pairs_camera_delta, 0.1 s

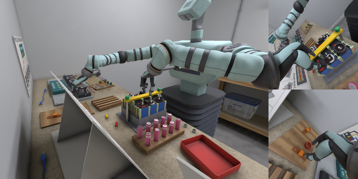R -307 31 755, -1 94 34, -87 16 -47, 23, tips 13 15 104, 13 64 105, 5 37 63. L 58 10 606, -1 94 34, 57 29 -77, 18, tips 13 -18 104, 13 -60 106, 5 -37 63. Base. Camera 378, 2 -94 -34

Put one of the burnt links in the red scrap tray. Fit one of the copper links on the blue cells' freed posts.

R: position x=+0 y=+14 z=+6 grip=+1 thumb thumb_x=+0 thumb_y=+0 thumb_z=+0 index index_x=+0 index_y=+0 index_z=+0 middle middle_x=+0 middle_y=-1 middle_z=-1 | L: position x=+0 y=+14 z=+6 grip=-1 thumb thumb_x=+0 thumb_y=+0 thumb_z=+0 index index_x=+0 index_y=+0 index_z=+0 middle middle_x=+0 middle_y=+0 middle_z=+0 | base forward=+0 left=+0 turn_left=+0.0
